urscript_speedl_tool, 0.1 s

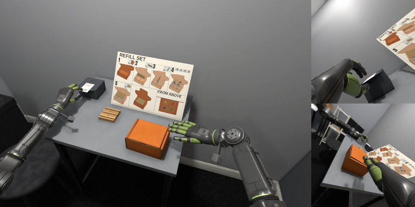R 154 631 462, -23 95 18, -78 -30 55, 30, tips 56 104 74, 27 143 97, 4 154 101, -17 145 97, -40 123 85. L -400 621 789, 25 48 84, -13 88 -46, 23, tips 15 -28 124, 24 -66 125, 6 -66 125, -10 -40 66, -22 -39 60. Base. Camera 1506, 2 65 76, 100 -3 0

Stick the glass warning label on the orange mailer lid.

speedl(in_tool([0.000, 0.000, 0.000, 0.00, 0.00, 0.00]), a=5) # right
rq_move(176) # right
set_thumb([0.000, 0.000, 0.000]) # right
set_index([0.000, 0.000, 0.000]) # right
set_middle([0.000, 0.000, 0.000]) # right
set_ring([0.000, 0.000, 0.000]) # right
set_little([0.000, 0.000, 0.000]) # right
speedl(in_tool([-0.003, -0.009, 0.046, 0.10, 0.00, 0.00]), a=5) # left
rq_move(193) # left
set_thumb([0.000, 0.000, 0.000]) # left
set_index([0.000, 0.000, 0.000]) # left
set_middle([0.000, 0.000, 0.000]) # left
set_ring([0.000, 0.000, 0.000]) # left
set_little([0.000, 0.000, 0.000]) # left
set_base([0.000, 0.000, 0.00])
